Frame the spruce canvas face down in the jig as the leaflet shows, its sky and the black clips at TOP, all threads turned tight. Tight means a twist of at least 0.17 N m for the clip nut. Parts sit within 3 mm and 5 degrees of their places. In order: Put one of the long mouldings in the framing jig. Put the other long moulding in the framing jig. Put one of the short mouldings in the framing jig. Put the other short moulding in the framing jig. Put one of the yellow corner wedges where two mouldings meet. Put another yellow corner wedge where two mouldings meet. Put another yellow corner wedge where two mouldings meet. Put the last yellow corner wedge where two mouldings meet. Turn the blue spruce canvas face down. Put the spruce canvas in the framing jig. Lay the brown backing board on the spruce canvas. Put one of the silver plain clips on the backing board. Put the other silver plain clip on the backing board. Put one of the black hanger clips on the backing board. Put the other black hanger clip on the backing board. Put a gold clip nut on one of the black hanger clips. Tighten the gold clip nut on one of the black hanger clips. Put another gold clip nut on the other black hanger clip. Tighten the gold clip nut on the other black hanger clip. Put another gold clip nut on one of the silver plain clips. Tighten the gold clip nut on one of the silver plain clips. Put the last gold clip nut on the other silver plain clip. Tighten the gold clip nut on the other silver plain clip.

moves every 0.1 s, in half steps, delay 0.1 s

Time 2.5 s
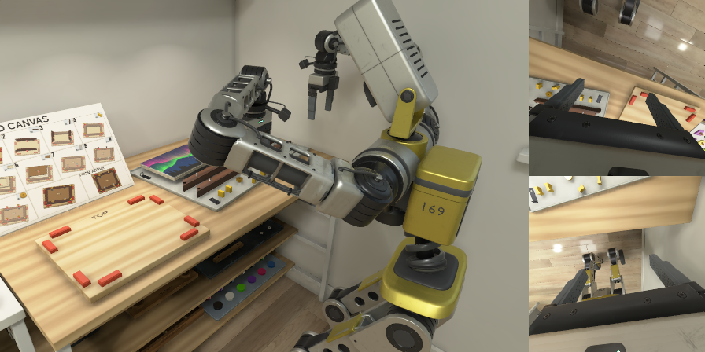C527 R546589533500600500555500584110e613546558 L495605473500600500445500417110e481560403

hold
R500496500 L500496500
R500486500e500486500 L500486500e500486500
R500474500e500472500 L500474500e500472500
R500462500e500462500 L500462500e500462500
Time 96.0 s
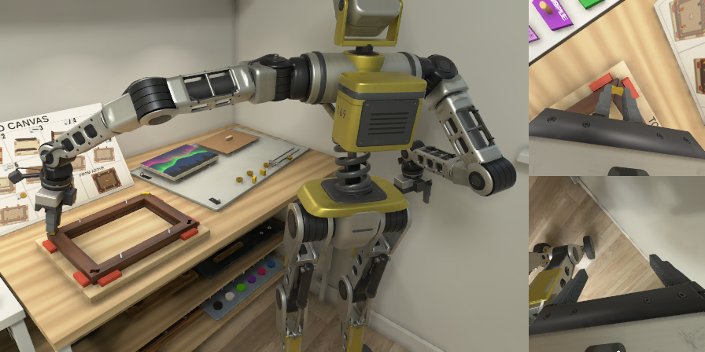C527 R633666522520598503592481533110e643599453 L368644445474596497490500600019e444555437

L502502500
L504502500
L504504500
L502506500
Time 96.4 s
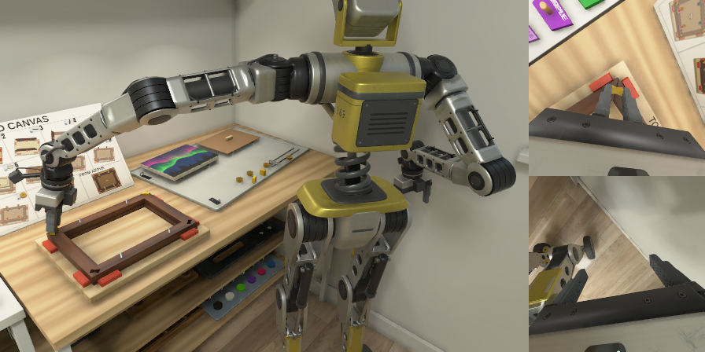C527 R633666522520598503592480533110e643599453 L368644445474596497491500600019e444555436

hold
hold
hold
L500506500
L500512500
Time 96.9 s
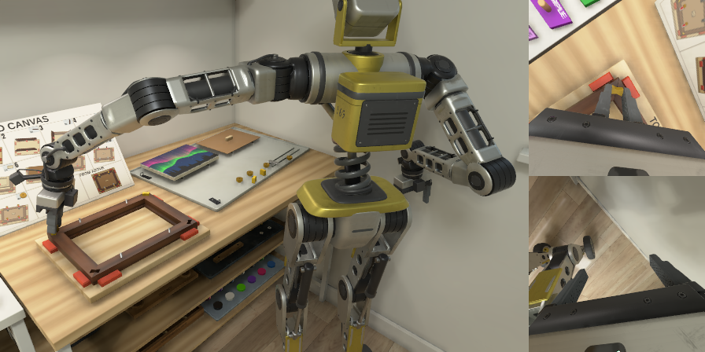C527 R633666522520598503592480533110e643599453 L368645445474596497490500600019e444555437

L500514500
L500510500
L500506500
hold
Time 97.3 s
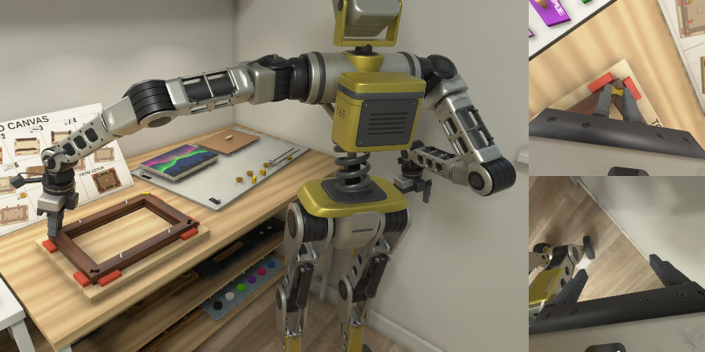C527 R633666522520598503592480533110e643599453 L368647445474596497490500600019e444557437

hold
L500502500500500500510
L500500500500500500509
hold
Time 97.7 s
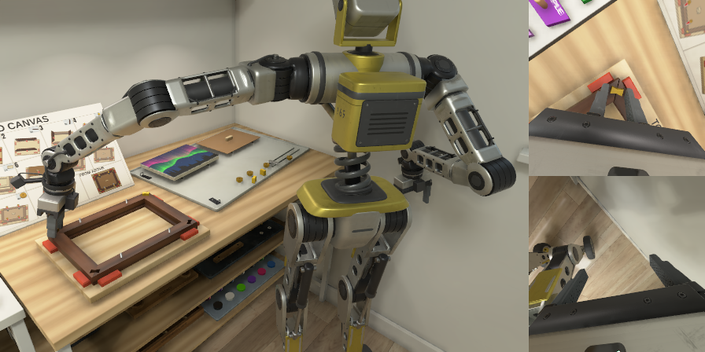C527 R633666522520598503592480533110e643599453 L368647445474596498490500600029e444557438

hold
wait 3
L500486500
L504472504
L523462516500502496500
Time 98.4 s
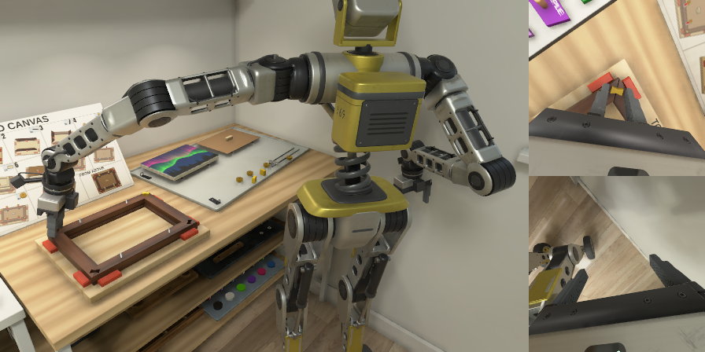C527 R633666522520598503592480533110e643599453 L368646445474596498490500600028e444556437

L545462535500504494500
L568474555497506492500
L587488570497506490505
L596498575499506488500e513474485
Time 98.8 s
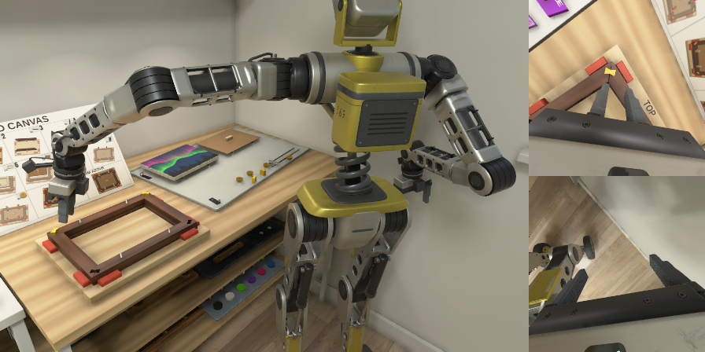C527 R633666522520598503592480533110e643599453 L377639452477597497493501600028e447548432

L598502577499506486500e509480491
L598502577499508486500e502486500
L598502577497508486500e496490506
L598502577499506486500e491496513
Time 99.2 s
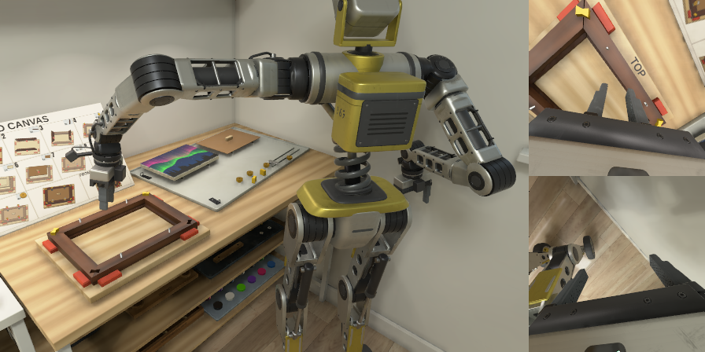C527 R633666522520598503592480533110e643599453 L398639468485599497498503600033e449542430

L598502577499506486500e487500517
L598500577499508488500e483504521
L598500577499508488500e480510528
L598500577499508486500e476512532
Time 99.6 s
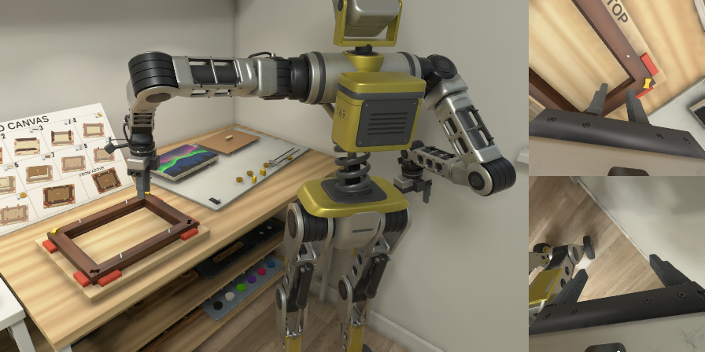C527 R633666522520598503592480533110e643598453 L418639484494600496504504600033e447542433

L596500575499508486500e473516540
L596500577499506488500e469518548
L598500577499506488500
L598500577501508486500
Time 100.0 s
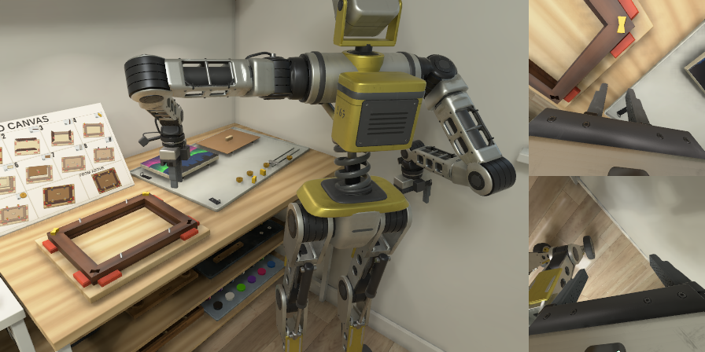C527 R633666522520598503592480533110e643598453 L439639501503600495510505599033e441545442

L598500575501508486500
L598500577499508488500
L596500577499508488500
L596498577501506488500
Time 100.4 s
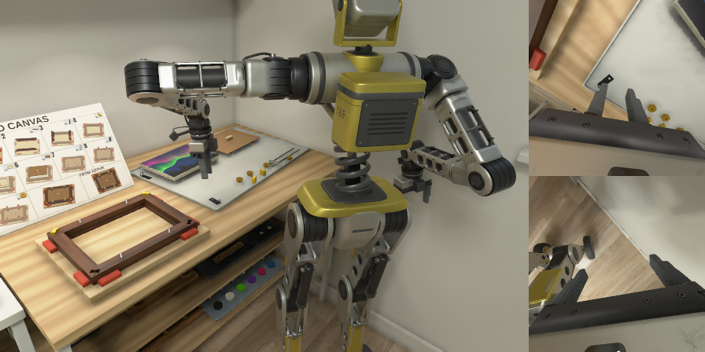C527 R633666522520598503592480533110e643599453 L463639519512599494517504599033e433553464

L596498575501506488500
L595500573501508488500e502524606
L589502570501506488500
L574510559501506490500
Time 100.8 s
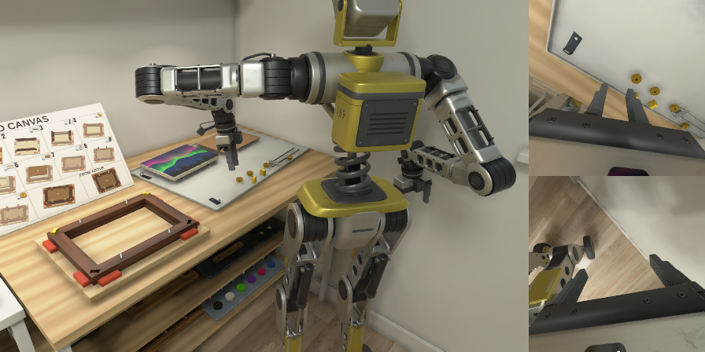C527 R633666522520598503592480533110e643598453 L480638533520598494521502598033e433557481

L555522544501504492500
L532526526
L513522511502500498500
L502512502
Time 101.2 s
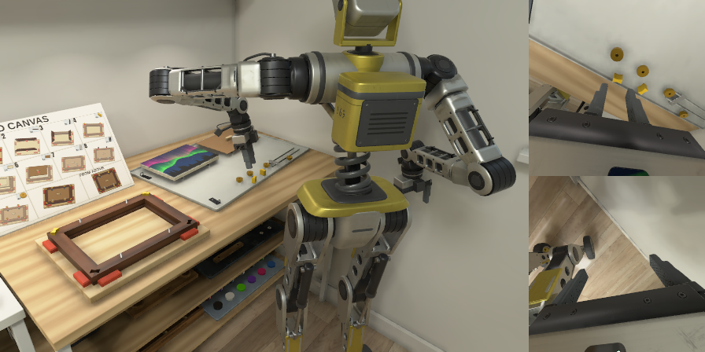C527 R633666522520598503592480533110e643598453 L493643543525597494524500597033e436562496

hold
L500500500
hold
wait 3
L500508498
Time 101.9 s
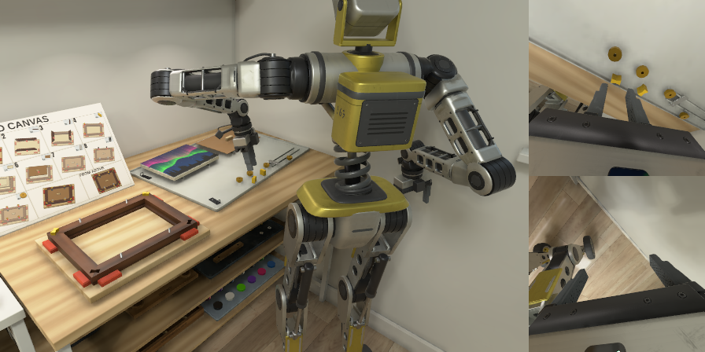C527 R633666522520598503592480533110e643598453 L493644543525597494524500597033e436563496

L502518496500502500500
L506530496
L510536495
L508534495
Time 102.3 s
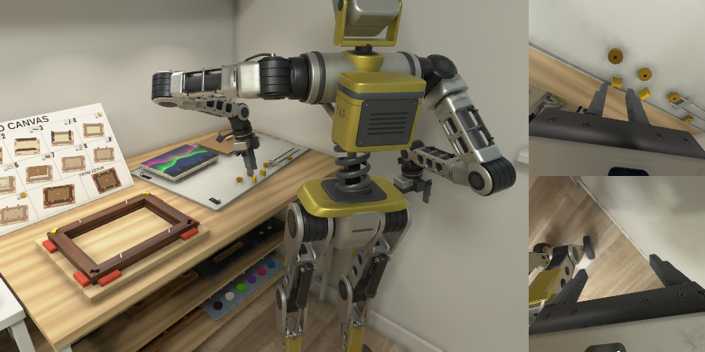C527 R633666522520598503592480533110e643598453 L494648543525597494525500597033e437564497

L506526498
L504516500
L504510500
L502506500
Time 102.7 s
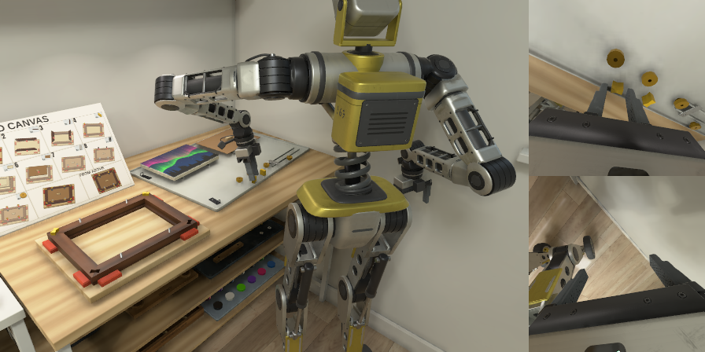C527 R633666522520598503592480533110e643598453 L495653542525597494525500597033e438567499

hold
hold
hold
L500500500500500500467
hold
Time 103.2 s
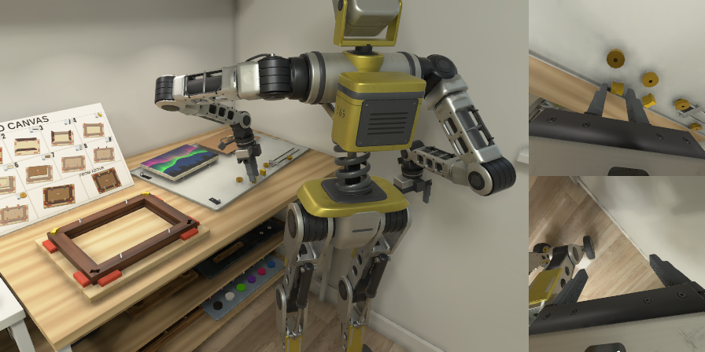C527 R633666522520598503592480533110e643598453 L495654542525597494525500597033e438567499

hold
hold
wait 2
L500486500
L498470500
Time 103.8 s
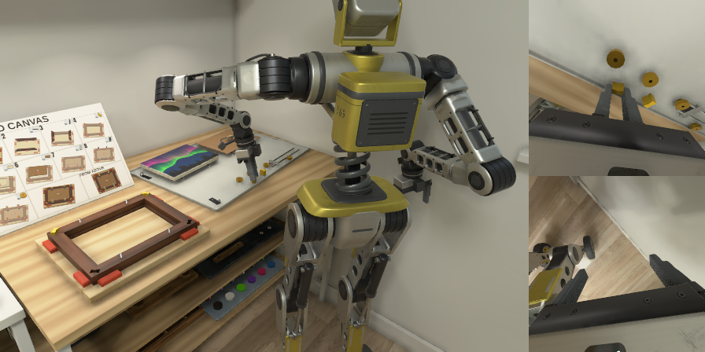C527 R633666522520598503592480533110e643598453 L496653542525597494525500597019e438567499

L498450498
L498436494e489468485
L488432479500498500500
L477438456498496500500
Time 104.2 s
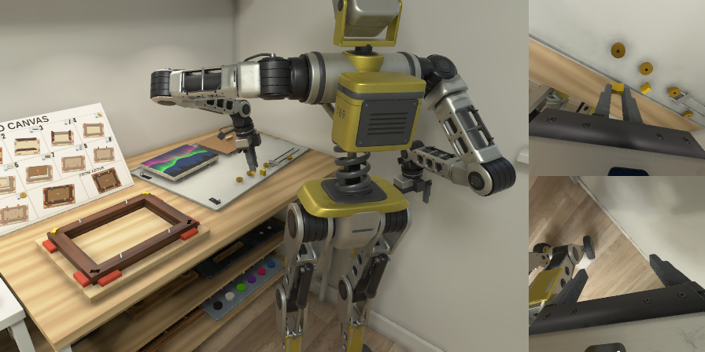C527 R633666522520598503592480533110e643599453 L495642541525597494525499597019e436563496

L463458428498492500500
L451482409500488500500
L445496398500488500500
L444498394498488500500
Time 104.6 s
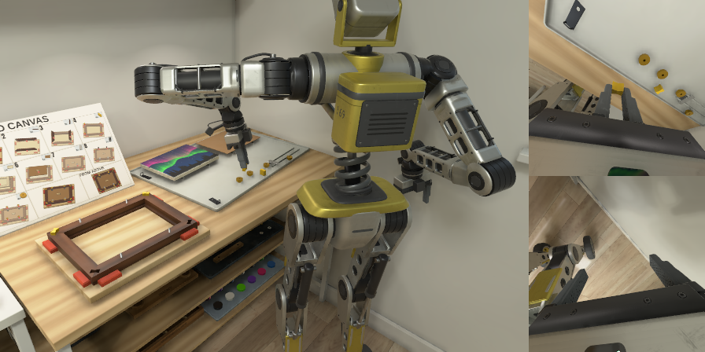C527 R633666522520598503592480533110e643599453 L486635525525597496518499598019e432556477

L444498396498488500500
L444498396500488500500
L442498394500486500500e559452371
L442498394500486500500
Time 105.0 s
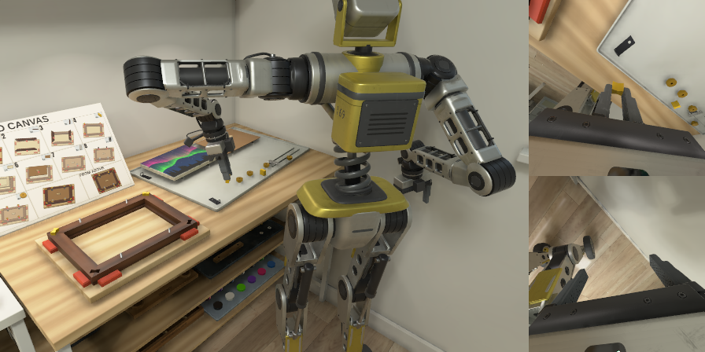C527 R633666522520598503592480533110e643599453 L474634503526597498509499600019e438547448

L442498396498488500500
L442498396498488500500e575454420
L445498398500488500500e574462435
L449500401500488500500e566468447
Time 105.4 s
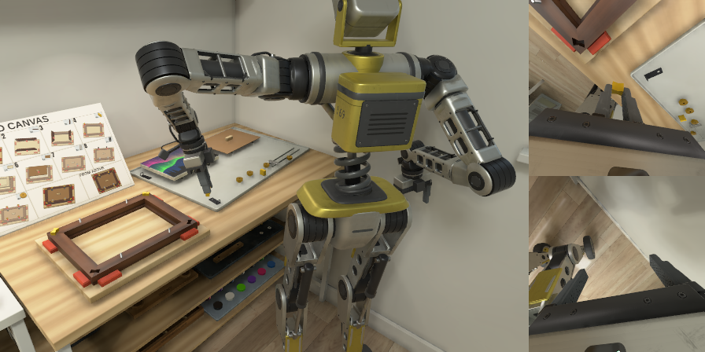C527 R633666522520598503592480533110e643599453 L462634481526597501499500600019e453536426

L456504417498490500500e548482465
L463508436498492500500
L477512460
L488514479500498500500
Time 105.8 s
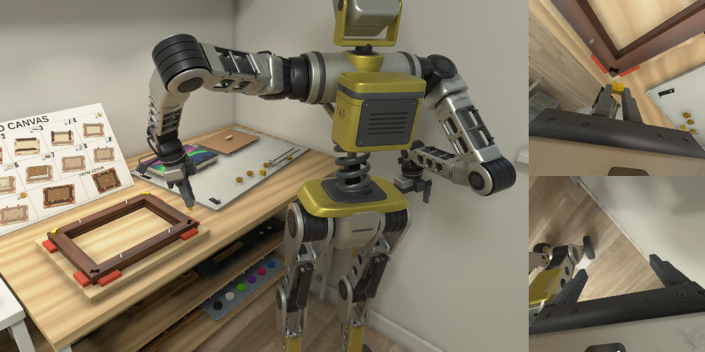C527 R633666522520598503592480533110e643598453 L453635464526597502492500600019e465532417

L495510492
hold
hold
hold
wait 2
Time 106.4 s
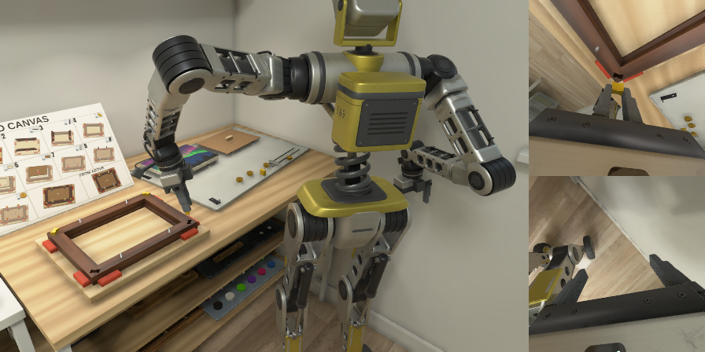C527 R633666522520598503592480533110e643598453 L452636463526597502491500600019e465533417

hold
L500508502
L502514502
L502520500
L502524500
L502524500
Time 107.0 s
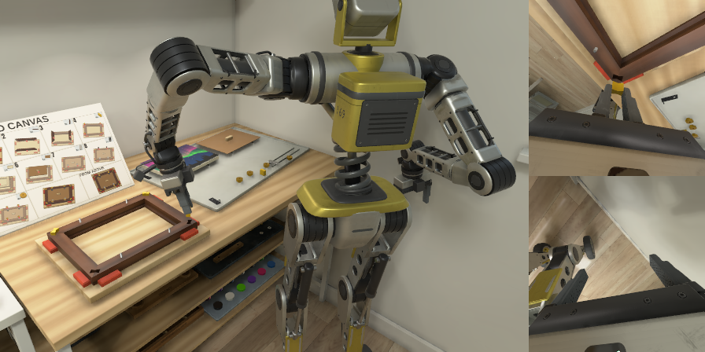C527 R633666522520598503592480533110e643598453 L453640463526597502491500600019e462535419

L500522500
L498518500
L500514500
hold
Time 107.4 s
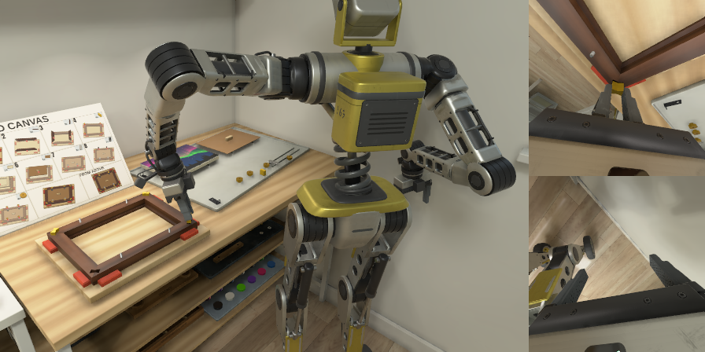C527 R633666522520598503592480533110e643598453 L453644463526597502491500600019e460536420

L500502500
hold
hold
L500506500
L500510500
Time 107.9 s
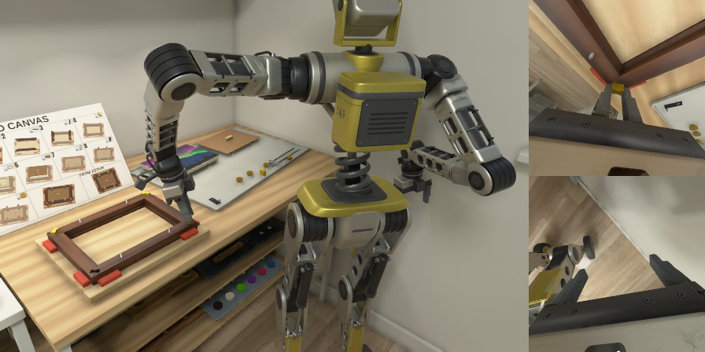C527 R633666522520598503592480533110e643598453 L453645463526597502491500600019e460537420

L500512500
L500512500
L500508500
hold
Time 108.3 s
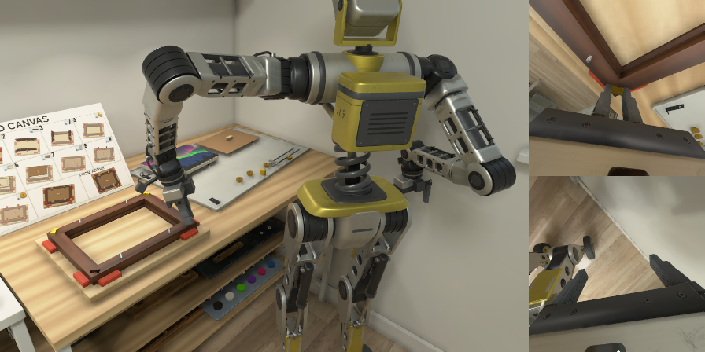C527 R633666522520598503592480533110e643598453 L453647463526597502491500600019e459538421

hold
L500500500500500500510
L500500500500500500509
hold
hold
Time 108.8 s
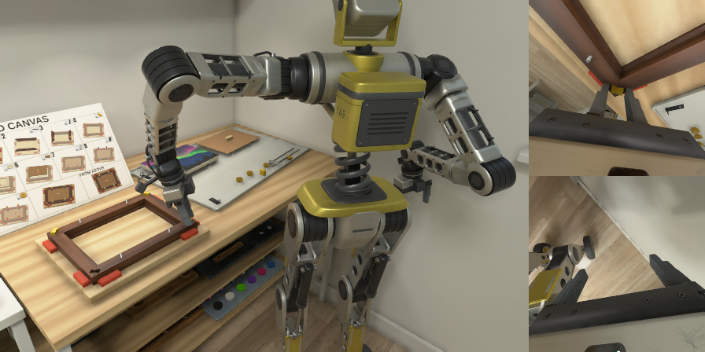C527 R633666522520598503592480533110e643598453 L453647463526597502491500600028e459538421

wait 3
L500486502
L502472506500502500500
L512462523506516502500e517486489
L523460546512534503500e510494495
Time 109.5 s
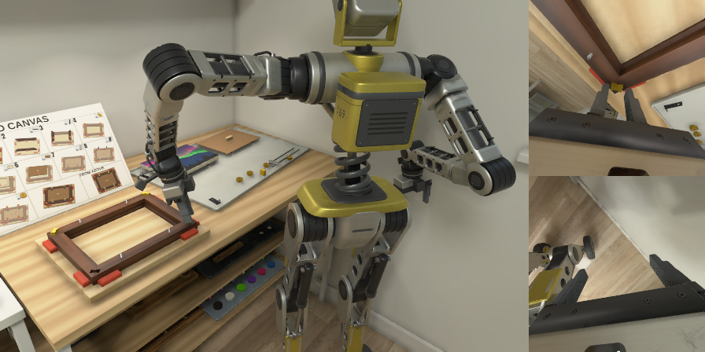C527 R633666522520598503592480533110e643599453 L453643464526597502493500600028e461536420

L539472575518554505500e485502513
L551490597522568504505e458516531
L556500608525576506500e441532548
L556500610525578508500e434538563
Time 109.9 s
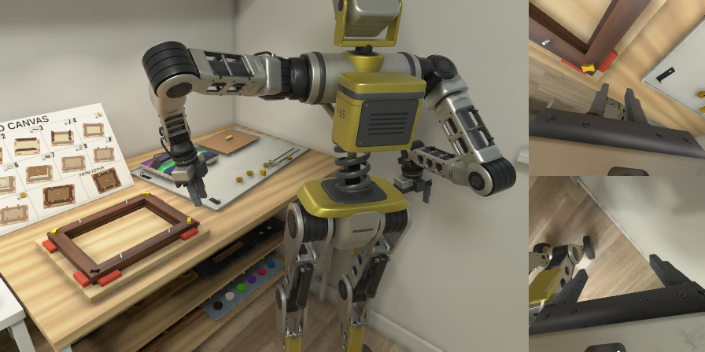C527 R633666522520598503592480533110e643599453 L461639478524597505528488595033e457537423

L558500610525578508500e431540575
L558500608525578508500e432540593
L558500608525578508500e438544611
L558500608523578510500
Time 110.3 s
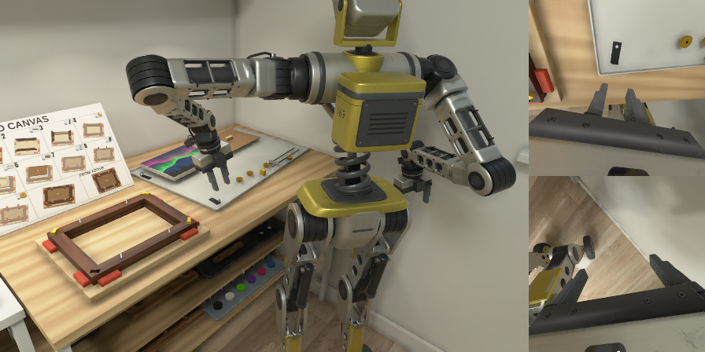C527 R633666522520598503592480533110e643599453 L473639501522597509576477560033e442545439

L556500610523578512500
L556500610523576512500
L558500608523576512500
L558498606523578512500e502524636
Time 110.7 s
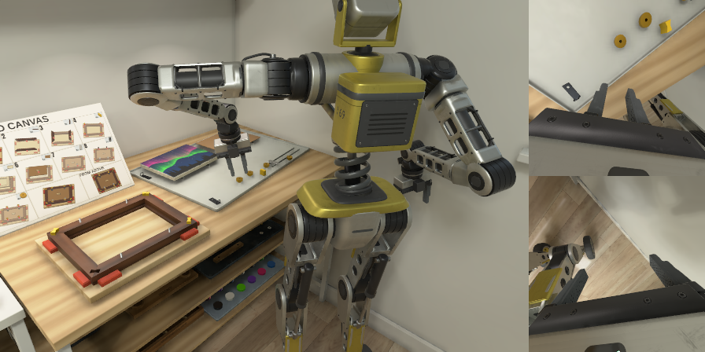C527 R633666522520598503592480533110e643599453 L485639525520597513598479504033e433554467

L556498606521576515500e514516633
L551502601521572515500e523510621
L544512583517558511500
L532520562513544509500
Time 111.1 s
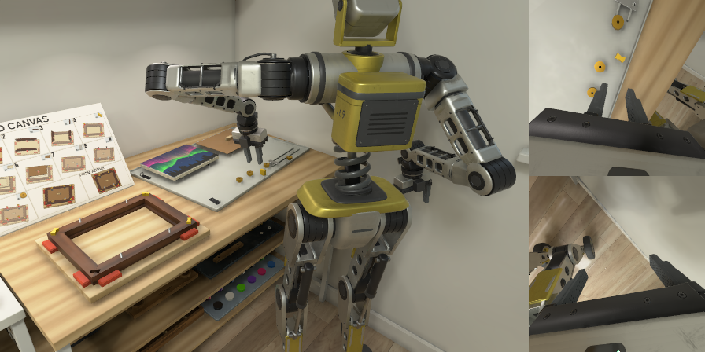C527 R633666522520598503592480533110e643599453 L497639547518597517586493449033e435558496

L519524535506526506500
L507524512
L500514502502502500500
hold
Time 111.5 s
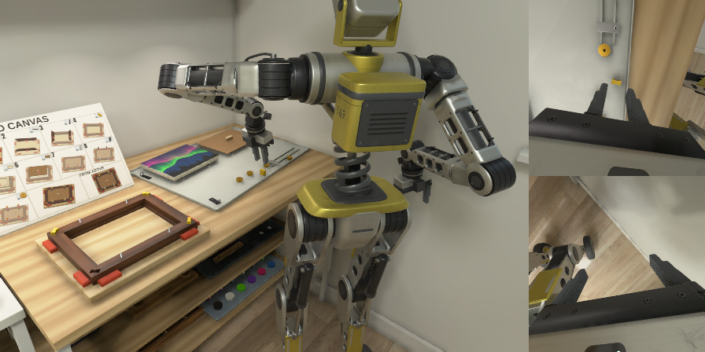C527 R633666522520598503592480533110e643599453 L501644556518597518573500431033e439561506

L500500500
hold
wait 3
L500508500500498500500
L500518502
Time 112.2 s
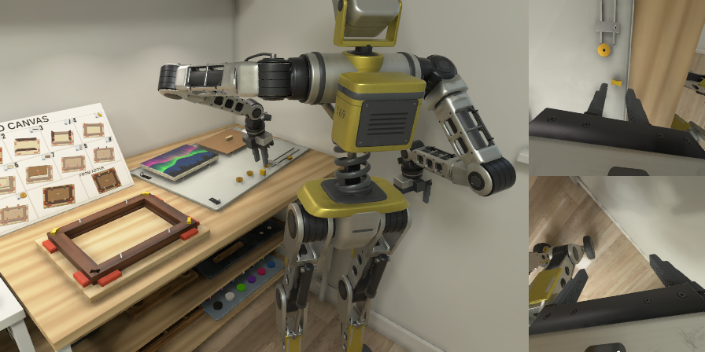C527 R633666522520598503592480533110e643599453 L501644556518597519573500431033e439561506

L504528504
L506534506
L504532506500498500500
L504524504
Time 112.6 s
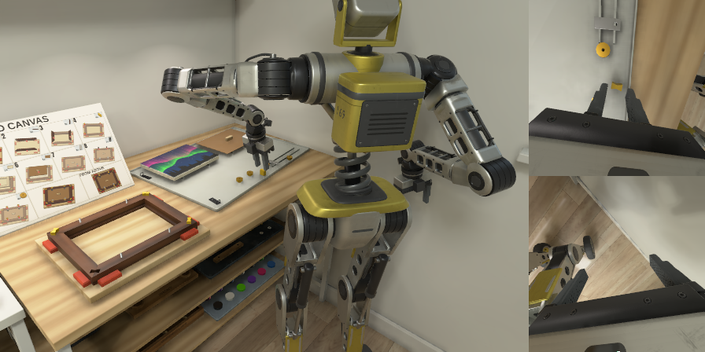C527 R633666522520598503592480533110e643599453 L502650557518597519573500432033e441564508

L502516504
L502512502
L500506502
hold
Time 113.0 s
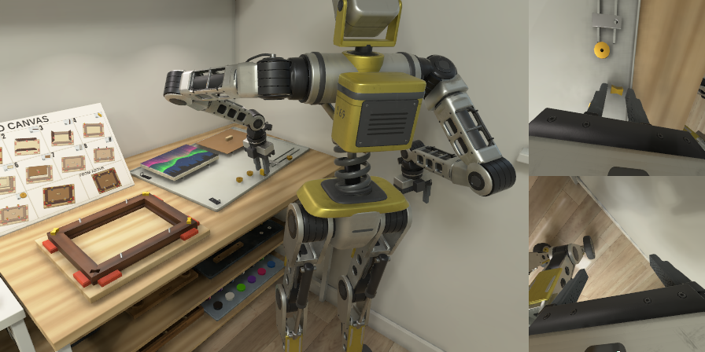C527 R633666522520598503592480533110e643599453 L503654557517597519574500432033e442566510

hold
L500500500500500500467
hold
hold
hold
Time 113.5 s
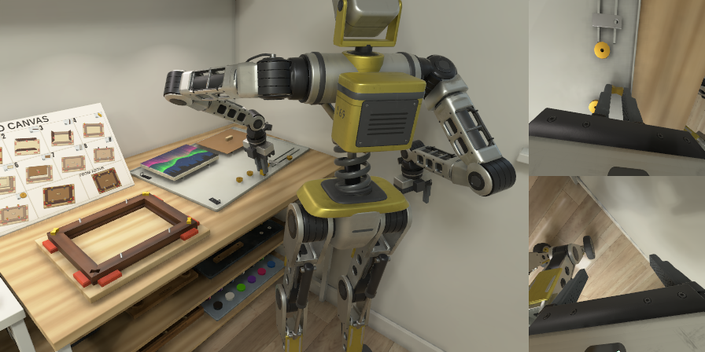C527 R633666522520598503592480533110e643599453 L503654558517597519574500432019e442566510

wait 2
L500484500
L500466500
L500446500
L497434492498496500500
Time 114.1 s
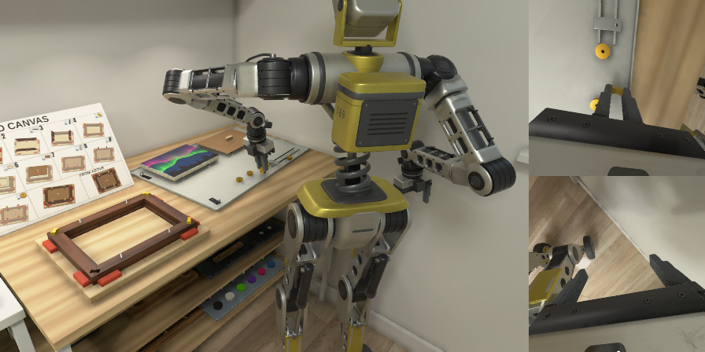C527 R633666522520598503592480533110e643599453 L503650558517597519574500432019e441565509

L482430475494480496500
L467440452488462495500
L448466423481440493500
L437488402477424492500
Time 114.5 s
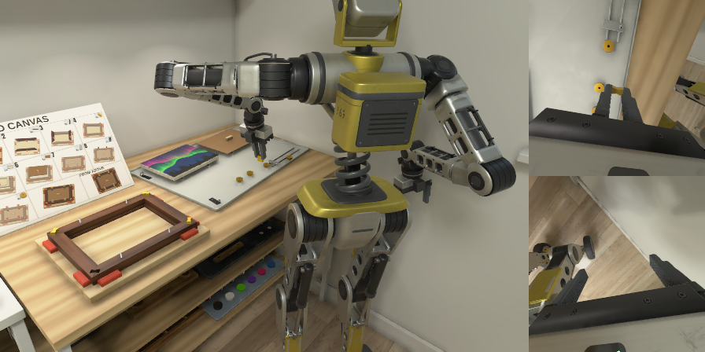C527 R633666522520598503592480533110e643599453 L499637552517597518583496444019e437558501

L430498393477416492500
L428500391475416492500
L428500391475414494500
L428500391478414496500
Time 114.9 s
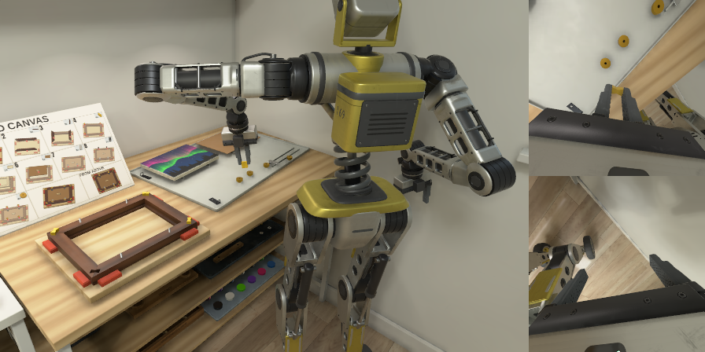C527 R633666522520598503592480533110e643599453 L485635531515598511599485501019e432555474

L428500391478414500500e533472367
L428500391478414500500e547472372
L428500393478414502500e558474380
L426500393478414504500
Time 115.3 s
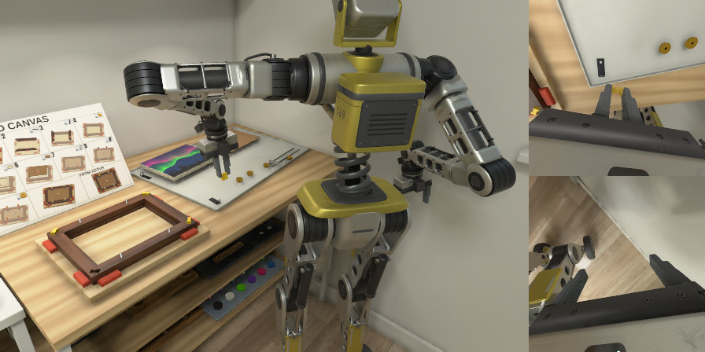C527 R633666522520598503592480533110e643599453 L470635507512599504577488562019e439548445

L428500391478416504500
L428498391480416505500e569470421
L428498391483414509500e568478435
L426498393483414511500e559484452
